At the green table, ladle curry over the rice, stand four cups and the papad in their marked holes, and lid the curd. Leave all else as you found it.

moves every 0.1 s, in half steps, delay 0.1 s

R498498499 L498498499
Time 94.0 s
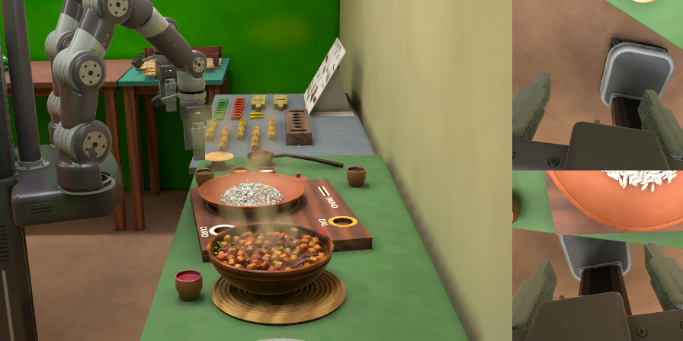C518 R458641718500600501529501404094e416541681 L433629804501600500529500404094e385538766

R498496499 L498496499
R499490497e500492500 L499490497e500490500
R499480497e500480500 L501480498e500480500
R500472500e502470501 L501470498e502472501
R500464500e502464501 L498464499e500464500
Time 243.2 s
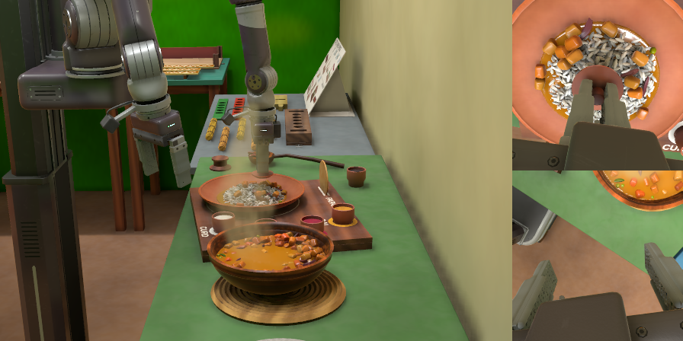C518 R456617594513599511568500426094e429502622 L501649705500600501505500400013e484525715

L460490417497536501500
L461488420497536501500
L461486420500538500500
L461486420500538500500
L462486418497538501500
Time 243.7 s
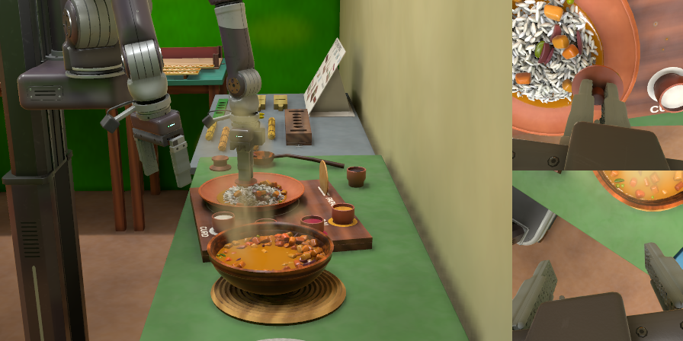C518 R455617594513599511568500426094e429502622 L490647682500600501471501404013e473524700

L461486420497536501500
L464486425500534500500
L476490453500522500500
hold
hold
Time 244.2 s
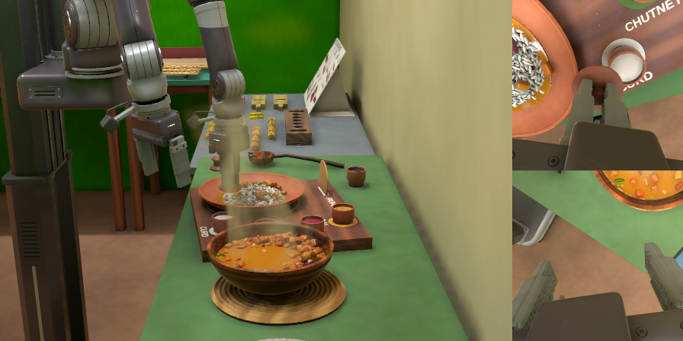C518 R455617594513598512568500426094e430502622 L482644665500600501447501415013e463524689

L501500503
hold
hold
hold
L487518480
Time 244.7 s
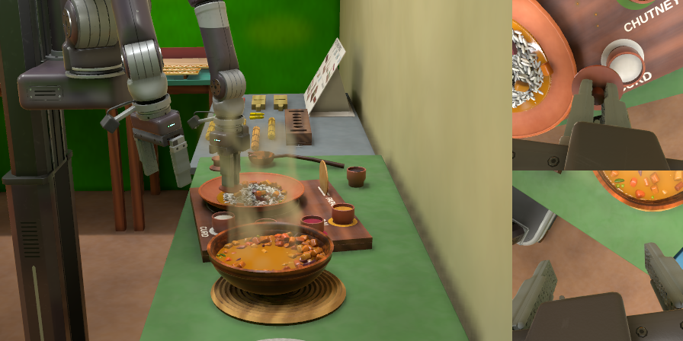C518 R455617594513598512568500426094e430502622 L483644665500600500447500415013e463524689

L477538456
L475546455
L482542469
L491538485
L497532497
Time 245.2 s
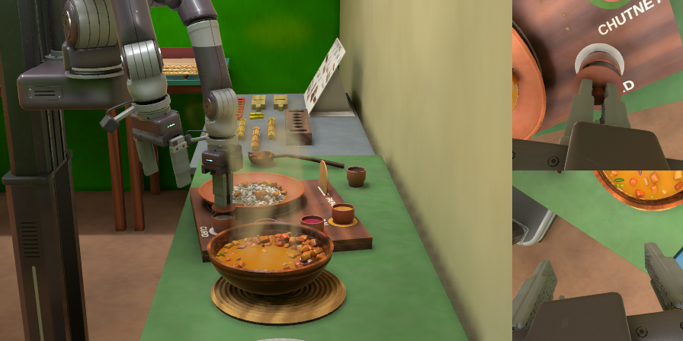C518 R455617594513598511568500426094e429502622 L478654656500600501447501415013e460534684

L499522502
L499512502498500499519
hold
hold
hold
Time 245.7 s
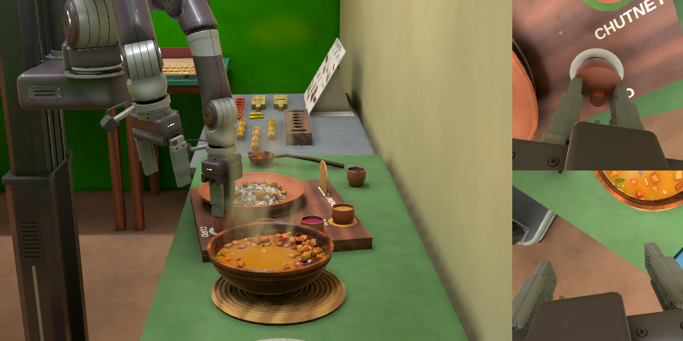C518 R455617594513598511568500426094e430502622 L478658656500600500447500415032e460539683

hold
hold
hold
L499456502
L499410502
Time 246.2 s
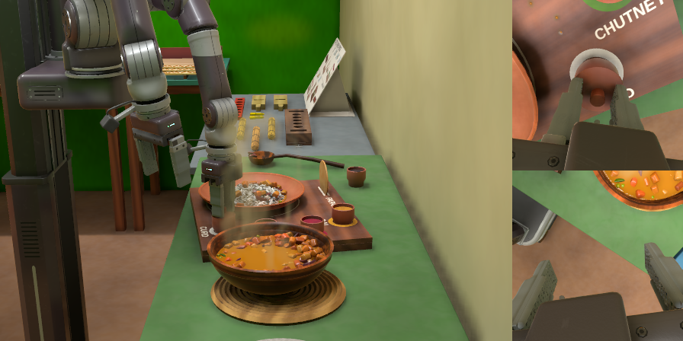C518 R455617594513598511568500426094e429502622 L478658656500600500447500415032e460539683

L499386502
L498392504
L498430504
hold
hold
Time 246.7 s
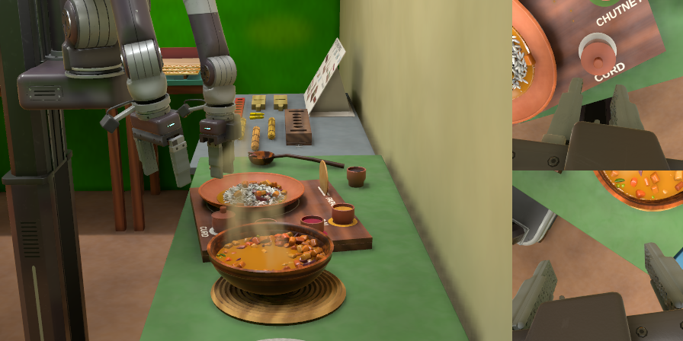C518 R455617594513598511568500426094e430502622 L478635656500600499447500415032e457519687

hold
hold
hold
hold
hold
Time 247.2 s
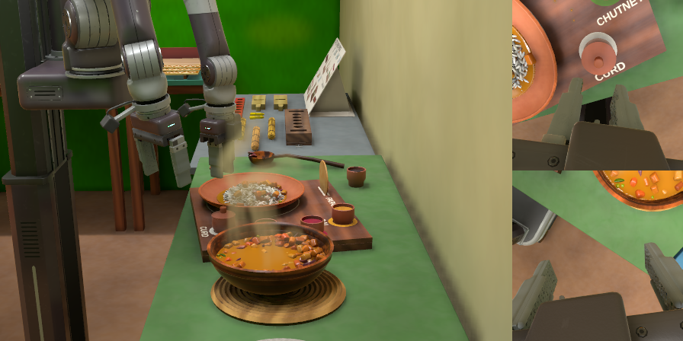C518 R455617594513598511568500426094e429502622 L479635656500600500447500415032e457519687

hold
hold
hold
hold
hold
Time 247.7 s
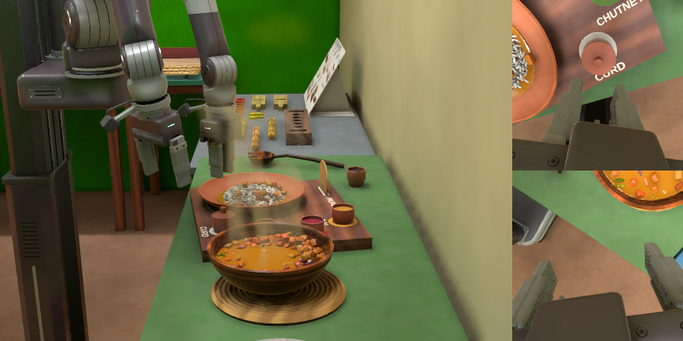C518 R455617594513598511568500426094e429502622 L479635656500600500447500415032e457519687

hold
hold
hold
hold
hold
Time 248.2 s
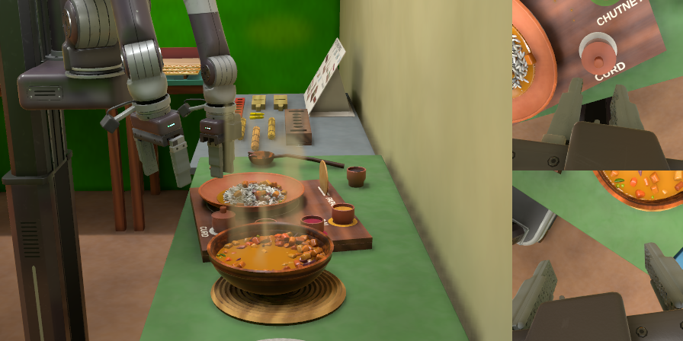C518 R455617594513598511568500426094e429502622 L479635656500600500447500415032e457519687

hold
hold
hold
hold
hold
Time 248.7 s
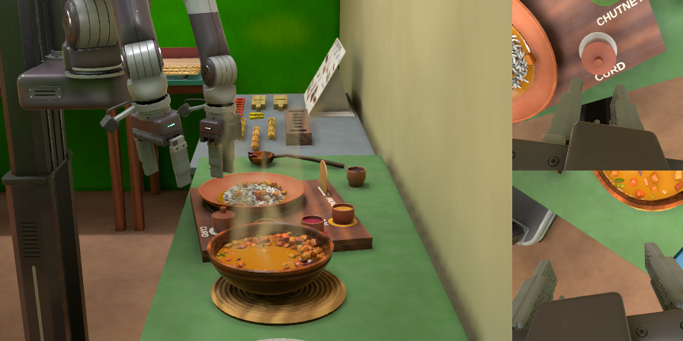C518 R455617594513598511568500426094e429502622 L479635656500600500447500415032e457519687

hold
hold
hold
hold
hold
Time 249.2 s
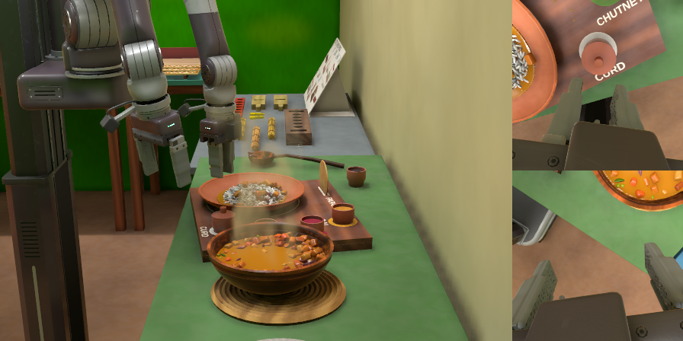C518 R455617594513598511568500426094e429502622 L479635656500600500447500415032e457519687

hold
hold
hold
hold
hold
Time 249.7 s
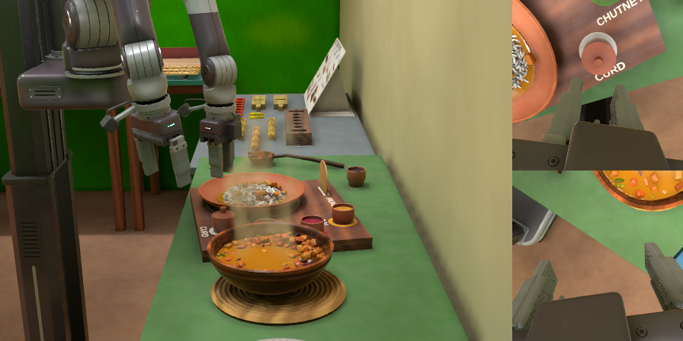C518 R455617594513598511568500426094e429502622 L479635656500600500447500415032e457519687

hold
hold
hold
hold
hold
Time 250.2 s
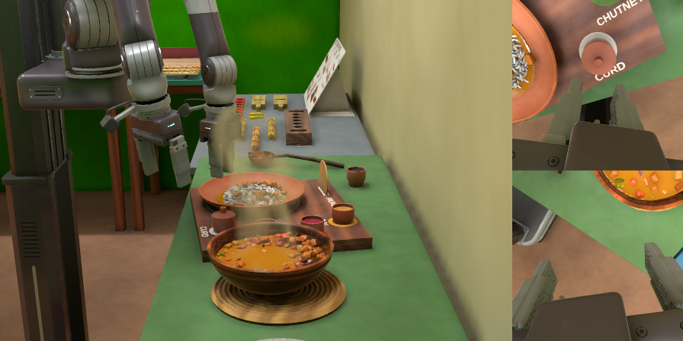C518 R455617594513598511568500426094e429502622 L479635656500600500447500415032e457519687

hold
hold
hold
hold
hold
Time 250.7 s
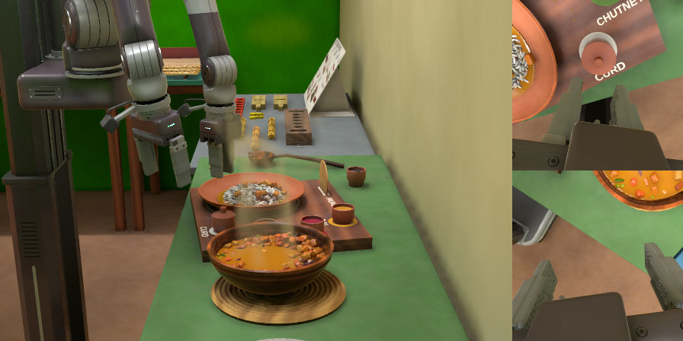C518 R455617594513598511568500426094e429502622 L479635656500600500447500415032e457519687

hold
hold
hold
hold
hold
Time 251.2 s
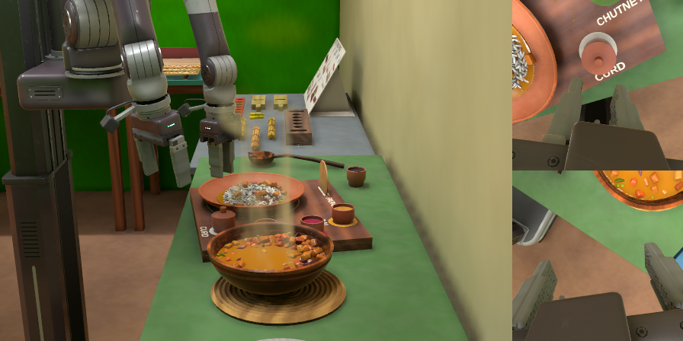C518 R455617594513598511568500426094e429502622 L479635656500600500447500415032e457519687

hold
hold
hold
hold
hold
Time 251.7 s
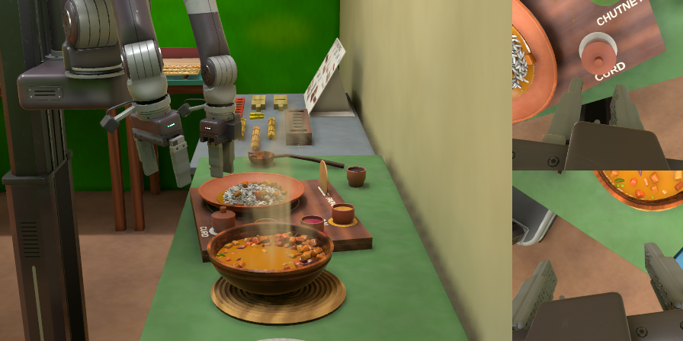C518 R455617594513598511568500426094e429502622 L479635656500600500447500415032e457519687

hold
hold
hold
hold
hold
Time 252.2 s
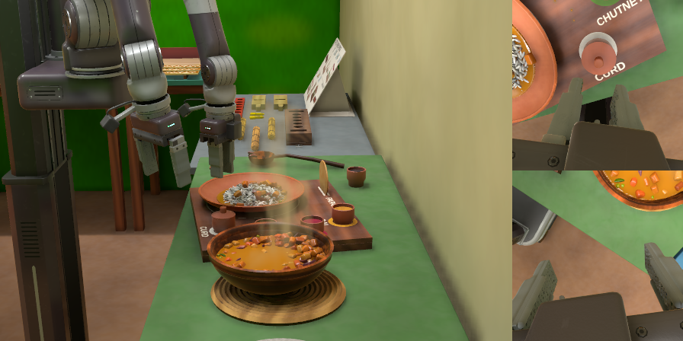C518 R455617594513598511568500426094e429502622 L479635656500600500447500415032e457519687

done
